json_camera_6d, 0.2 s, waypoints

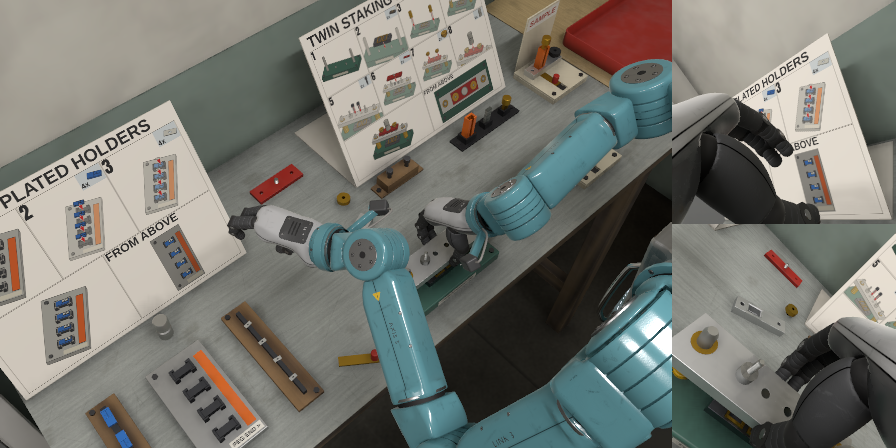R 172 40 1120, 3 60 80, -64 -60 47, 41, tips 15 18 124, 21 74 125, 4 75 126. L -110 21 1026, -40 22 89, 85 45 27, 49, tips 15 -15 124, 21 -79 125, 4 -79 125. Base. Camera 1006, -2 -59 -81
{"right": {"position": [0.172, 0.040, 1.120], "rotation": [-0.765, 0.528, -0.369, -0.644, -0.602, 0.473], "gripper": 0.041, "thumb": [0.015, 0.018, 0.124], "index": [0.021, 0.074, 0.125], "middle": [0.004, 0.075, 0.126]}, "left": {"position": [-0.110, 0.021, 1.026], "rotation": [0.343, -0.864, 0.368, 0.850, 0.452, 0.270], "gripper": 0.049, "thumb": [0.015, -0.015, 0.124], "index": [0.021, -0.079, 0.125], "middle": [0.004, -0.079, 0.125]}, "base": [0.000, 0.000, 0.000]}

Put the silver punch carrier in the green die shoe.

{"right": {"position": [0.172, 0.040, 1.121], "rotation": [-0.764, 0.529, -0.370, -0.645, -0.602, 0.472], "gripper": 0.027, "thumb": [0.018, 0.057, 0.111], "index": [0.020, 0.049, 0.118], "middle": [0.004, 0.059, 0.121]}, "left": {"position": [-0.110, 0.021, 1.025], "rotation": [0.343, -0.864, 0.368, 0.850, 0.452, 0.270], "gripper": 0.050, "thumb": [0.015, -0.014, 0.124], "index": [0.021, -0.080, 0.126], "middle": [0.005, -0.079, 0.125]}, "base": [0.000, 0.000, 0.000]}
